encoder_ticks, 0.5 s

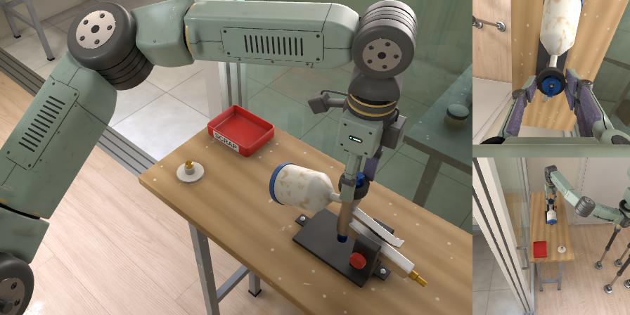R joints -11 118 89 82 63 95 -166, 683 -307 186, 0 -1 -100, 100 6 0, 47. Torso joints 599. Base. Camera 219 -448 714, 54 44 -72, 59 -80 -5
1924,3385,3056,2977,2761,3128,159,47,599,0,0,2048

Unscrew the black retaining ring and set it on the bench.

1926,3362,3028,2980,2792,3150,414,55,599,0,0,2048
